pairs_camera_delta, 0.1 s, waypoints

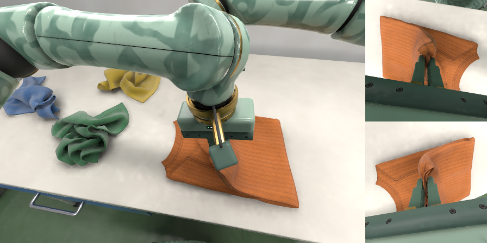R 111 -82 426, 26 64 72, 94 -1 -33, 8. L 78 58 316, 27 64 73, -94 0 34, 8. Base. Head 0 52. Camera 1236, 0 -62 -79

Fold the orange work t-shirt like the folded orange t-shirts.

R: position x=-19 y=+13 z=+22 rotation rx=-0.5 ry=+1.1 rz=-0.9 grip=-3 | L: position x=-19 y=+12 z=+22 rotation rx=-0.4 ry=+0.9 rz=-0.7 grip=-3 | base forward=+0 left=+0 turn_left=+0.0 | head pan=-0.1 tilt=+0.0
